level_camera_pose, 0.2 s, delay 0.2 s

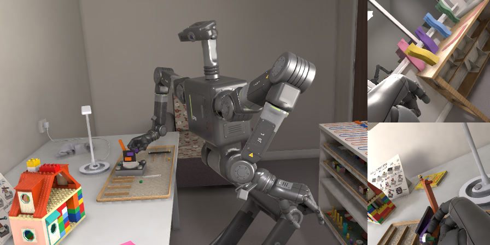R -284 579 1768, -3 37 -93, -100 -3 2, 9, tips 18 29 107, 18 62 108, 7 45 63, -10 43 56, -22 42 51. L 305 526 884, 44 89 -9, -76 42 49, 35, tips 15 -12 124, 15 -81 125, 7 -44 74, -10 -41 66, -22 -39 60. Base. Camera 696, -2 24 97, 100 7 0
R429645692497537407400497502009t500500500i500500500m500500500r500500500l500500500 L576632471544589491424542549035t500500500i500500500m500500500r500500500l500500500 B500500500

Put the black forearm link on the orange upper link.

R429645692497537407400497502013t499497500i499505500m500499510r500497507l500499506 Lm499500499
